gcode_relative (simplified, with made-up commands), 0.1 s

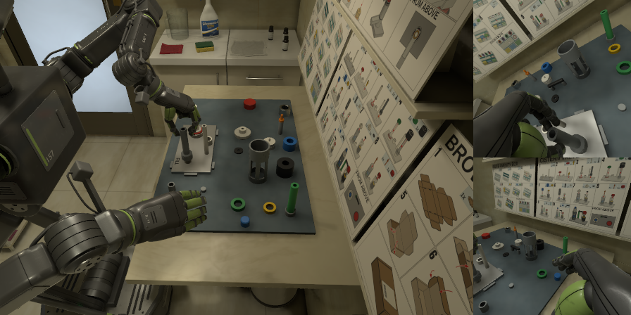R 439 -218 181, -7 64 -76, 94 30 16, 96, tips 15 -12 123, 21 106 124, 4 106 125, -13 107 122, -28 104 102. L 415 90 140, 0 0 -100, -96 -29 0, 24, tips 15 -27 125, 23 -66 125, 6 -66 125, -10 -40 66, -22 -39 60. Base. Camera 585 -616 674, -2 74 -67, 100 2 0

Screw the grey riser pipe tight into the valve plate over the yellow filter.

T2 G91 G1 X-0.4 Y0.4 Z0.1 A0.0 B0.0 C9.5 S13.8
